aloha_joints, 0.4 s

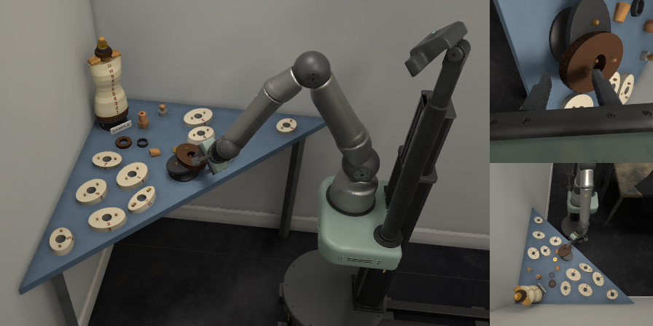R joints -1 26 2 124 -84 29 35, 545 -74 79, 42 -44 -79, 56 -56 61, 55. Torso joints 392. Base. Camera 352 1249 1364, 3 -72 -69, -99 -9 6
[-0.024, 0.448, 0.037, 2.170, -1.467, 0.498, 0.611, 0.50, 0.392, 0.000, 0.000, 0.000]

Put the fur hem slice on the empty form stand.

[0.425, 0.498, 0.424, 1.938, -0.638, 0.650, -0.350, 0.60, 0.392, 0.000, 0.000, 0.000]
